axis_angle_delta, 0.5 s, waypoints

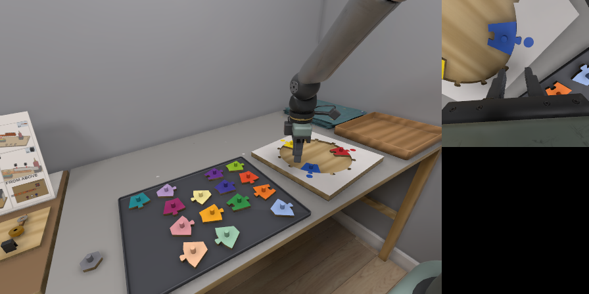R 500 -145 80, 0 0 -100, -77 64 0, 32. Base. Camera 95 323 437, 79 -39 -47, -47 -88 -7

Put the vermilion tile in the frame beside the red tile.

position: 2.5 5.7 0.2; rotation: 0.00 0.00 -1.00 40.0
